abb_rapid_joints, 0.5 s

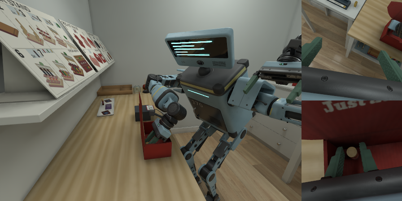R joints 133 -10 -104 79 -119 88 108, 582 93 58, 64 -19 -74, -27 -96 1, 30. L joints 55 88 58 140 -66 111 49, 285 375 338, 74 0 -67, -4 -100 -5, 110. Torso joints 303. Base. Camera 812 566 478, -44 -83 -35, -88 47 -1
T_ROB_R: MoveAbsJ [132.5,-9.8,-104.0,79.3,-119.0,88.5,107.9], vmax, fine, tool0;
T_ROB_R: g_MoveTo 30.4;
T_ROB_L: MoveAbsJ [54.6,87.8,58.0,140.2,-66.2,110.7,49.5], vmax, fine, tool0;
T_ROB_L: g_MoveTo 110.0;
Set_torso [302.6];
Set_base [0.0,0.0,0.0];

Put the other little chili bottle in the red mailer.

T_ROB_R: MoveAbsJ [140.6,-2.5,-97.5,97.0,-112.2,98.0,114.2], vmax, fine, tool0;
T_ROB_R: g_MoveTo 37.0;
T_ROB_L: MoveAbsJ [57.7,87.9,55.1,140.1,-66.2,110.8,49.6], vmax, fine, tool0;
Set_base [-0.1,-0.1,0.0];
